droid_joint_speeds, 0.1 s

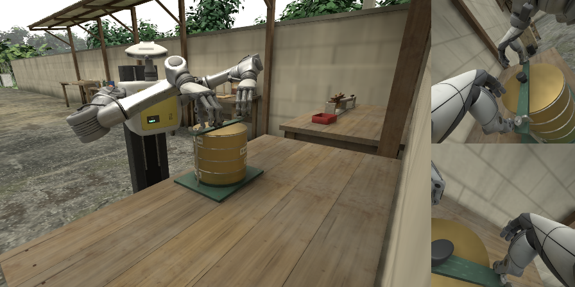R joints 74 44 -48 114 39 -96 70, 706 -103 249, 29 0 -96, 96 0 29, 58, tips 13 15 133, 25 90 136, 6 89 135, -11 90 131. L joints 103 70 -89 117 86 -31 29, 654 94 246, 18 -22 -96, -61 74 -29, 63, tips 12 -11 133, 25 -90 135, 6 -90 135, -11 -90 132. Torso joints 554. Base. Camera 1275 -540 424, -74 59 -32, 63 78 -2

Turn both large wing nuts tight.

[0.09, -0.01, 0.06, 0.04, 0.07, -0.12, 0.01, 0.69, 0.000, 0.000, 0.000, 0.000, 0.000, 0.000, 0.000, 0.000, 0.000, 0.000, 0.000, 0.000, 0.09, 0.07, 0.07, 0.02, 0.19, -0.10, -0.09, 0.71, -0.002, 0.011, 0.009, 0.000, 0.000, 0.000, 0.000, 0.000, 0.000, 0.000, 0.000, 0.000, 0.000, 0.005, -0.001, 0.00]
